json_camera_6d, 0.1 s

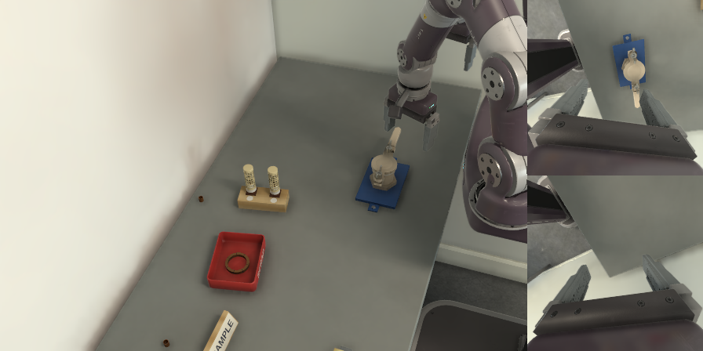R 476 -301 1674, 9 69 71, -80 -38 47, 94. L 328 -95 1475, 9 69 72, -72 -46 53, 94. Base. Camera 1215, -9 -69 -72
{"right": {"position": [0.476, -0.301, 1.674], "rotation": [-0.595, 0.613, -0.521, -0.799, -0.378, 0.468], "gripper": 0.094}, "left": {"position": [0.328, -0.095, 1.475], "rotation": [-0.693, 0.563, -0.450, -0.715, -0.461, 0.525], "gripper": 0.094}, "base": [0.000, 0.000, 0.000]}

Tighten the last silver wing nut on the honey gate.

{"done": true}
